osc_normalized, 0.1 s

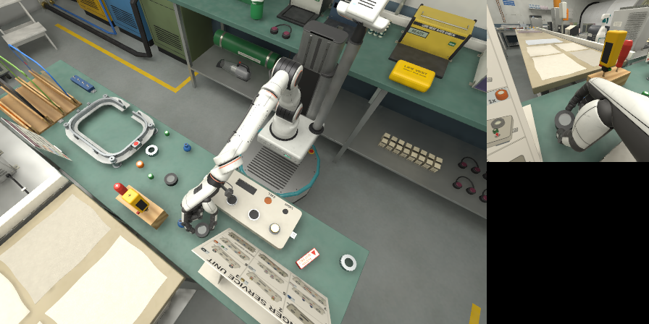R 814 44 37, 39 38 -84, 71 -70 1, 28, tips 21 32 176, 22 101 177, 9 61 96, -14 57 86, -30 57 78. Base. Camera 902 294 926, -41 -28 -87, -58 81 1

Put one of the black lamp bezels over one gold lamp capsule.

[-0.034, 0.024, 0.092, 0.000, 0.000, 0.000, 0.80, 0.000, 0.000, 0.000, 0.000, 0.000, 0.000, 0.000, -0.002, -0.008, -0.006, 0.001, -0.006, 0.000, 0.000, 0.000, 0.000, 0.000, 0.000]
